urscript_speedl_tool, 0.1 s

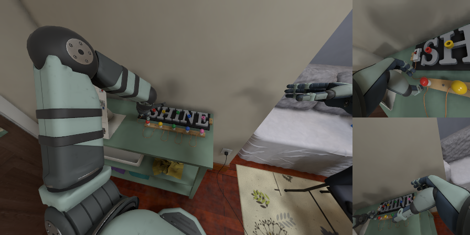R 304 172 253, -86 31 42, 50 26 83, 81, tips 13 -10 103, 18 89 104, 3 90 105, -11 90 102. L -171 478 464, 0 100 0, 56 0 -83, 35, tips 13 -15 105, 20 -63 105, 5 -63 105, -8 -34 55. Base. Camera 558, 0 72 69, 100 0 0

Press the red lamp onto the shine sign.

speedl(in_tool([0.000, 0.000, 0.000, 0.00, 0.00, 0.00]), a=5) # right
rq_move(0) # right
set_thumb([0.000, 0.000, 0.000]) # right
set_index([0.000, 0.000, 0.000]) # right
set_middle([0.000, 0.000, 0.000]) # right
set_ring([0.000, 0.000, 0.000]) # right
speedl(in_tool([-0.002, 0.000, 0.038, 0.00, 0.00, 0.00]), a=5) # left
rq_move(145) # left
set_thumb([0.000, 0.000, 0.000]) # left
set_index([0.000, 0.000, 0.000]) # left
set_middle([0.000, 0.000, 0.000]) # left
set_ring([0.000, 0.000, 0.000]) # left
set_base([0.000, 0.000, 0.00])
